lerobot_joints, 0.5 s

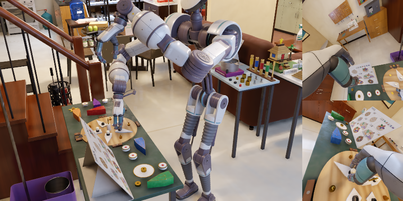R joints 52 58 -69 117 45 -46 21, 556 -166 849, 1 -1 -100, 75 66 0, 24, tips 22 36 153, 30 80 155, 6 80 155. L joints 100 26 -58 103 58 -108 62, 694 7 1370, -1 0 -100, -100 0 1, 50, tips 22 -23 153, 30 -93 155, 6 -93 154. Torso joints 547. Camera 1435 1262 1819, -56 -70 -43, -77 64 -3
{"right_j1.pos": 52.4, "right_j2.pos": 58.2, "right_j3.pos": -68.8, "right_j4.pos": 117.0, "right_j5.pos": 44.7, "right_j6.pos": -46.3, "right_j7.pos": 20.6, "right_grip.pos": 20, "right_thumb_x.pos": 21.8, "right_thumb_y.pos": 35.6, "right_thumb_z.pos": 153.4, "right_index_x.pos": 30.1, "right_index_y.pos": 80.0, "right_index_z.pos": 155.0, "right_middle_x.pos": 5.7, "right_middle_y.pos": 80.1, "right_middle_z.pos": 154.7, "left_j1.pos": 100.1, "left_j2.pos": 25.6, "left_j3.pos": -58.0, "left_j4.pos": 102.8, "left_j5.pos": 57.9, "left_j6.pos": -107.8, "left_j7.pos": 62.2, "left_grip.pos": 42, "left_thumb_x.pos": 21.6, "left_thumb_y.pos": -22.8, "left_thumb_z.pos": 153.1, "left_index_x.pos": 29.6, "left_index_y.pos": -93.2, "left_index_z.pos": 154.7, "left_middle_x.pos": 6.1, "left_middle_y.pos": -93.3, "left_middle_z.pos": 154.3, "t1.pos": 546.6}

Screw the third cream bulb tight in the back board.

{"right_j1.pos": 64.4, "right_j2.pos": 57.3, "right_j3.pos": -78.7, "right_j4.pos": 106.8, "right_j5.pos": 87.1, "right_j6.pos": -44.2, "right_j7.pos": -38.5, "right_grip.pos": 20, "right_thumb_x.pos": 21.7, "right_thumb_y.pos": 35.8, "right_thumb_z.pos": 153.4, "right_index_x.pos": 30.1, "right_index_y.pos": 79.9, "right_index_z.pos": 155.0, "right_middle_x.pos": 5.7, "right_middle_y.pos": 80.0, "right_middle_z.pos": 154.7, "left_j1.pos": 99.9, "left_j2.pos": 25.6, "left_j3.pos": -58.0, "left_j4.pos": 102.7, "left_j5.pos": 57.9, "left_j6.pos": -107.7, "left_j7.pos": 62.2, "left_grip.pos": 43, "left_thumb_x.pos": 21.6, "left_thumb_y.pos": -22.3, "left_thumb_z.pos": 153.6, "left_index_x.pos": 29.6, "left_index_y.pos": -94.1, "left_index_z.pos": 154.8, "left_middle_x.pos": 6.0, "left_middle_y.pos": -93.2, "left_middle_z.pos": 154.9, "t1.pos": 547.2}
